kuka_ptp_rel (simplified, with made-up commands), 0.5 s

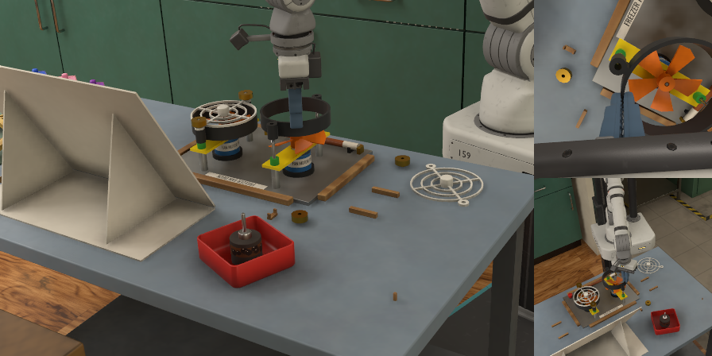R joints 12 20 101 0 58 -150, 559 -108 133, 1 0 -100, -68 -74 -1, 2. Torso joints 433. Base. Camera 1481 894 699, -58 -68 -44, -74 67 -7

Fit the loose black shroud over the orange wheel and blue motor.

PTP_REL {A1 0.02, A2 2.05, A3 2.24, A4 0.01, A5 -4.29, A6 -0.03}
GRIP(0.3)
